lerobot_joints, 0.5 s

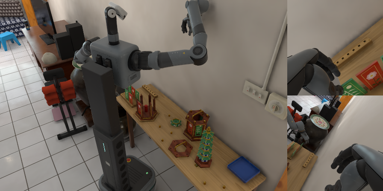R joints 69 83 -29 105 120 -86 -18, 519 -222 750, 1 -1 -100, 40 92 0, 38, tips 17 20 123, 26 74 125, 6 74 124, -13 40 67. L joints -1 59 -44 93 24 -17 32, 473 339 159, 4 -1 -100, -95 31 -4, 20, tips 16 -28 124, 25 -65 125, 6 -65 124, -13 -40 66. Torso joints 925. Base. Camera -812 -994 1345, 60 54 -59, 65 -76 -4
{"right_j1.pos": 68.7, "right_j2.pos": 82.7, "right_j3.pos": -29.0, "right_j4.pos": 105.4, "right_j5.pos": 120.2, "right_j6.pos": -85.7, "right_j7.pos": -17.9, "right_grip.pos": 40, "right_thumb_x.pos": 17.1, "right_thumb_y.pos": 19.6, "right_thumb_z.pos": 123.2, "right_index_x.pos": 26.0, "right_index_y.pos": 74.0, "right_index_z.pos": 124.5, "right_middle_x.pos": 5.6, "right_middle_y.pos": 74.1, "right_middle_z.pos": 124.1, "right_ring_x.pos": -13.1, "right_ring_y.pos": 40.2, "right_ring_z.pos": 66.7, "left_j1.pos": -1.0, "left_j2.pos": 58.7, "left_j3.pos": -43.6, "left_j4.pos": 93.1, "left_j5.pos": 23.6, "left_j6.pos": -17.5, "left_j7.pos": 31.6, "left_grip.pos": 21, "left_thumb_x.pos": 16.4, "left_thumb_y.pos": -28.4, "left_thumb_z.pos": 123.8, "left_index_x.pos": 25.1, "left_index_y.pos": -65.0, "left_index_z.pos": 125.1, "left_middle_x.pos": 5.6, "left_middle_y.pos": -65.4, "left_middle_z.pos": 124.2, "left_ring_x.pos": -13.1, "left_ring_y.pos": -40.1, "left_ring_z.pos": 66.4, "t1.pos": 924.6, "forward.pos": 0.0, "left.pos": 0.0, "turn_left.pos": 0.0}

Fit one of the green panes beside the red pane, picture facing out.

{"right_j1.pos": 68.7, "right_j2.pos": 82.8, "right_j3.pos": -29.0, "right_j4.pos": 105.5, "right_j5.pos": 120.3, "right_j6.pos": -85.7, "right_j7.pos": -17.9, "right_grip.pos": 40, "right_thumb_x.pos": 17.3, "right_thumb_y.pos": 20.0, "right_thumb_z.pos": 123.2, "right_index_x.pos": 26.5, "right_index_y.pos": 74.2, "right_index_z.pos": 124.5, "right_middle_x.pos": 5.6, "right_middle_y.pos": 73.3, "right_middle_z.pos": 124.1, "right_ring_x.pos": -13.3, "right_ring_y.pos": 40.0, "right_ring_z.pos": 66.2, "left_j1.pos": 0.4, "left_j2.pos": 53.5, "left_j3.pos": -45.1, "left_j4.pos": 85.5, "left_j5.pos": 22.6, "left_j6.pos": -14.4, "left_j7.pos": 29.5, "left_grip.pos": 21, "left_thumb_x.pos": 16.4, "left_thumb_y.pos": -28.2, "left_thumb_z.pos": 123.8, "left_index_x.pos": 25.4, "left_index_y.pos": -65.8, "left_index_z.pos": 125.1, "left_middle_x.pos": 5.6, "left_middle_y.pos": -65.4, "left_middle_z.pos": 124.2, "left_ring_x.pos": -13.4, "left_ring_y.pos": -40.7, "left_ring_z.pos": 65.7, "t1.pos": 924.7, "forward.pos": -0.1, "left.pos": 0.0, "turn_left.pos": 0.0}
